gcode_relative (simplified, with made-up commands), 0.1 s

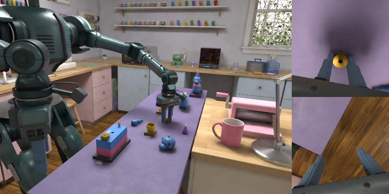R 404 -381 959, 1 0 -100, 68 -74 1, 70. L 523 260 814, -1 0 -100, -58 -81 0, 29. Base. Camera 732 -670 1212, -31 90 -29, 94 34 3

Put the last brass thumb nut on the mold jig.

T2 G91 G1 X-2.0 Y-3.8 Z10.0 A0.0 B0.0 C1.5 S18.5
